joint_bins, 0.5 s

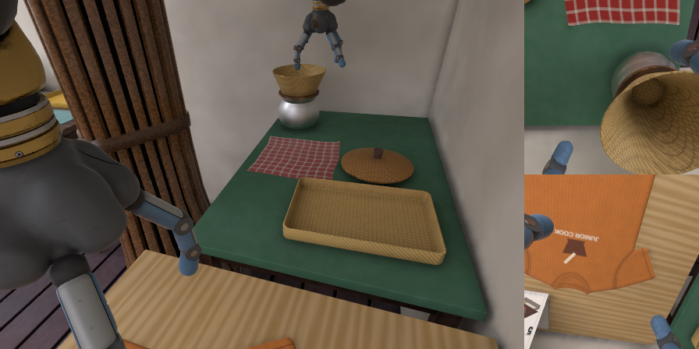R joints 44 77 -104 87 77 -76 -44, 728 -253 303, 0 0 -100, 0 100 0, 161, tips 0 -92 179, 146 0 157, 0 88 179, -146 0 157. L joints 17 59 105 123 -56 -95 -63, 133 672 306, -1 0 -100, -20 -98 0, 160, tips 0 92 179, 146 0 158, 0 -88 179, -146 0 158. Torso joints 656. Base. Camera 975 -224 565, -69 49 -54, 60 80 -6

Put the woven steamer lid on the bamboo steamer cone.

128 128 128 129 128 128 128 167 128 138 128 128 128 128 128 115 128 128 128 128 84 142 140 116 123 151 176 165 128 118 128 128 128 128 128 143 128 128 128 128 127 128 128 128
